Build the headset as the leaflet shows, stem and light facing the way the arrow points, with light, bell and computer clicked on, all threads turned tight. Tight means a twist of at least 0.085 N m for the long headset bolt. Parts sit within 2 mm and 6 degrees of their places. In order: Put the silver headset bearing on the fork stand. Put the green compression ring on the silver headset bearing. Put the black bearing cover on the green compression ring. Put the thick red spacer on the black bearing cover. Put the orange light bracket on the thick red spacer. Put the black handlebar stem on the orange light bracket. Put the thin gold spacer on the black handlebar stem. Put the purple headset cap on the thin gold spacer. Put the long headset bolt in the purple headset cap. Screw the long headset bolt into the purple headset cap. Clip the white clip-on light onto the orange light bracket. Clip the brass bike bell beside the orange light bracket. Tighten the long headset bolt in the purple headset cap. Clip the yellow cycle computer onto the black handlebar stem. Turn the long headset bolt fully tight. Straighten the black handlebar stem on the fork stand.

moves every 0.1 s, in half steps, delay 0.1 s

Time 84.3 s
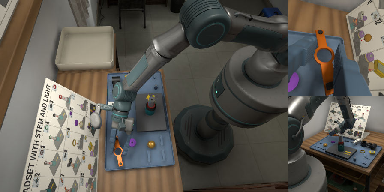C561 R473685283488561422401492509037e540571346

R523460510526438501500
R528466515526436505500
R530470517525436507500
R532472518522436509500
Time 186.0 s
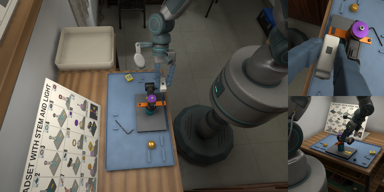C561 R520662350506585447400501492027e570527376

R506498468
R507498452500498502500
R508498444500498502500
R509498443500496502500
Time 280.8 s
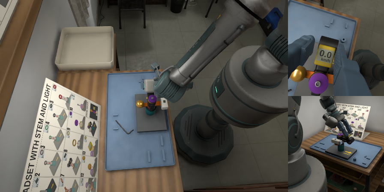C561 R514658352489582557599504512040e575528338

R495484484531472510500
R494488483533470512500
R494490485533470511500
R495488485535472511500
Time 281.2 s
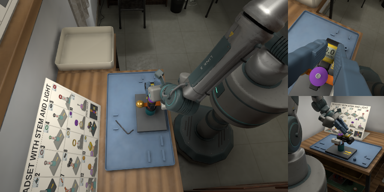C561 R512655348471566569594506534018e576532329

R496490483535472510500
R495490480533472509500
R494488481532470511500
R495488482532470512500
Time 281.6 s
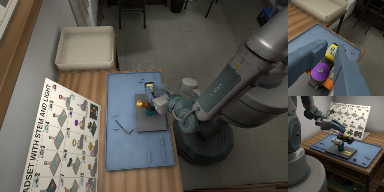C561 R511653343449543575583500556018e575538319

R496494482531474510500
R495502484527478508500
R496516490518486505500
R500524498
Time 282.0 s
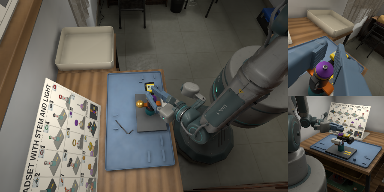C561 R509654339435526572573493568018e573545312

R500522500
R499514498
R499506498
R502500499497500500488
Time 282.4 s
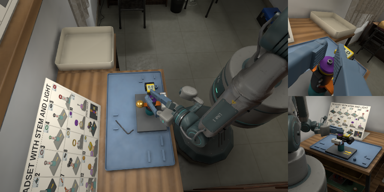C561 R509658339435525572573493568018e571549310

R503498500
R501498501500500500500
R502498501
hold
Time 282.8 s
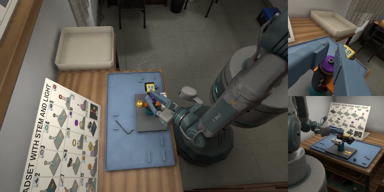C561 R509658339435525572573493568008e571549310

hold
hold
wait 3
R504498502500510500500
R506498503500520500500
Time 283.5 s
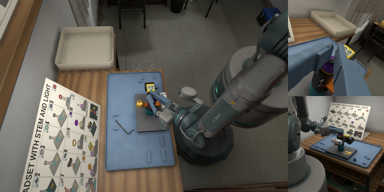C561 R509658339437525573574493566007e571549310

R507498504500528500500
R507498504499532501500
R507498504499530502500
R506500502498524499500
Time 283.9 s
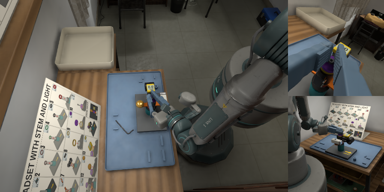C561 R510658339454525585587493549008e569553309

R503500502500514500500
hold
hold
R502500501498500499508
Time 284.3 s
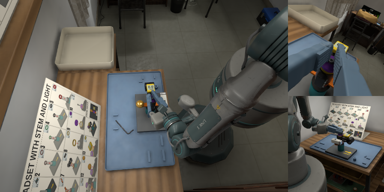C561 R510658339459525588590493544008e568554309

hold
hold
hold
R501498503
R503490503499500502500
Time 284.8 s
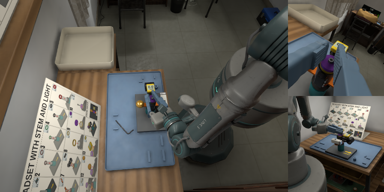C561 R510658339459526588590493544016e568554309

R507478503499500502535
R514460493494504500500
R520448478484508496500
R524438460476510496500
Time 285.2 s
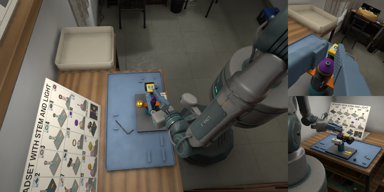C561 R512651337462531587591494542016e572547311

R526434449471512495500
R529434445468514494500
R528436449469514494500
R522450459476510496500
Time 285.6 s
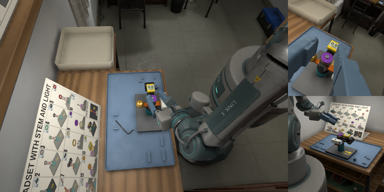C561 R518637326471550581594499534051e583533317

R514466473482506496500
R508484488492504498500
hold
hold
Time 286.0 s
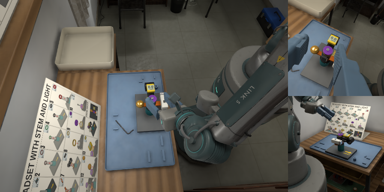C561 R519633322475557578595500531051e586529319

hold
R502504515498502499507
R499514531496506499500
R495528555492510498500
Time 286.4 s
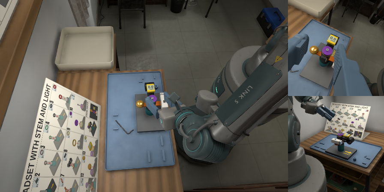C561 R519635325476558578596500529058e585529320

R495538573490514497500
R493544583490516499500
R493546587490516498500
R492546586488516498500
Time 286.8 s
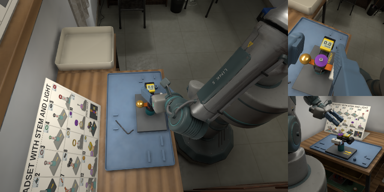C561 R517644341486564576598500519058e578530327

R494546584488516498500
R495544578490516499500
R495544570492514499500
R496544546494508500500
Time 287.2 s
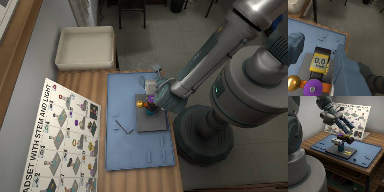C561 R515655358496569572600499507058e570533336

R501544524496504500500
R502542508
R500538502
R502530500
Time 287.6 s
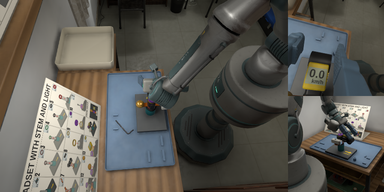C561 R515664361497571571600499505058e565538336

R504522500
R504510502
R502502502
hold
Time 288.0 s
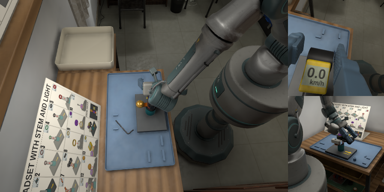C561 R515668361497571571600499505058e563540335

hold
R502498500500500500479
hold
hold
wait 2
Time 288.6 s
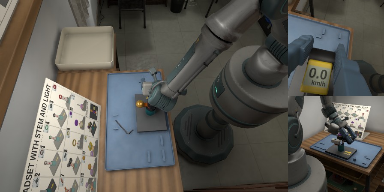C561 R515668361497571571600499505042e563540335

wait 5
R504496500
R506496500
hold
hold
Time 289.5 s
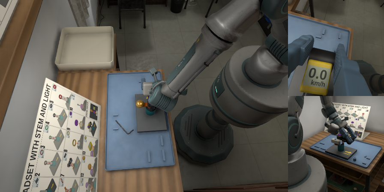C561 R515668361497570571600499505042e563540335

hold
R504496500500500500514
hold
hold
hold
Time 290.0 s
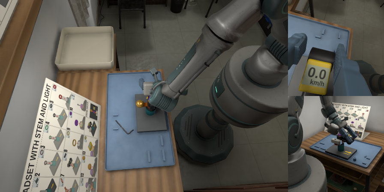C561 R515667361497570571600499505056e563540335

R504490502
R506476504
R506454498
R506434492500498500500
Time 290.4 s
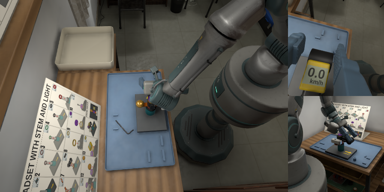C561 R516663361497570571600499505056e566537336

R505426470504496500500
R505430440510492500500
R503434416514488503500
R503436408514486503500
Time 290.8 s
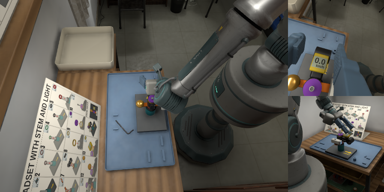C561 R516648349492566574599500511056e575531331

R504436410514486503500
R504438412514488502500
R502446424512490502500
R503460446508492501500
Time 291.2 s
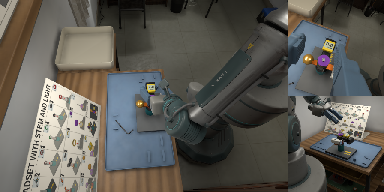C561 R516636330484559579598500520056e581531322

R503476472
R502488490502498500500
hold
hold
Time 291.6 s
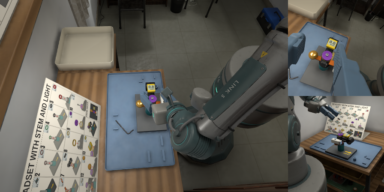C561 R516633326482557580597500523056e582531321

hold
R504498503
hold
hold
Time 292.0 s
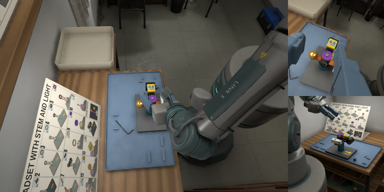C561 R516633326482557580597500523056e582531321

hold
hold
hold
hold
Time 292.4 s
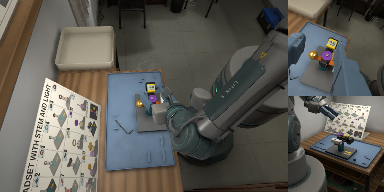C561 R516633326482557580597500523056e582531321

done
